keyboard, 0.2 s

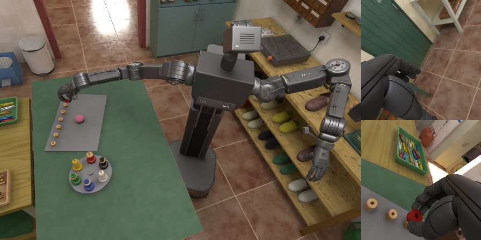R -508 1022 852, -12 99 3, -98 -12 13, 16, tips 13 22 104, 20 50 106, 6 51 105, -8 34 50, -18 34 45. L 640 823 421, 0 100 0, 18 0 98, 81, tips 13 10 103, 18 -89 104, 3 -90 105, -11 -90 102, -24 -88 86. Base. Camera 1156, 10 79 60, 99 -12 0

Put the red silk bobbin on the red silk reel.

R> d14 s47 q6 x15
